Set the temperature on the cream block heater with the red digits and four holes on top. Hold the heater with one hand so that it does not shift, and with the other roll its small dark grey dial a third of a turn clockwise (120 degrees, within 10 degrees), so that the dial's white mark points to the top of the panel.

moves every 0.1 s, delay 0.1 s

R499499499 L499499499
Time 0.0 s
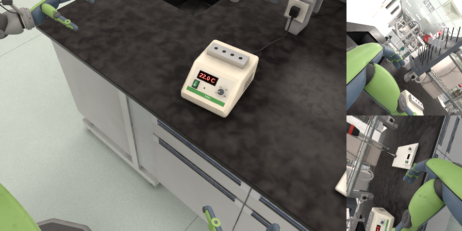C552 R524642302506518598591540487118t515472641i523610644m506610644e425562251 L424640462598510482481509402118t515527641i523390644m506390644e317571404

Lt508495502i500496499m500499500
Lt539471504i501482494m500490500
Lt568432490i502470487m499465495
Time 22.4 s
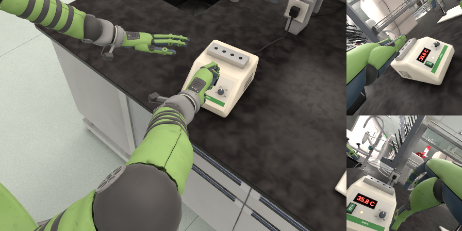C552 R520670412536575555545434560049t515496644i515585644m506534580e483589288 L477683453536592515410539481031t563378585i527338612m504326619e369583403

done
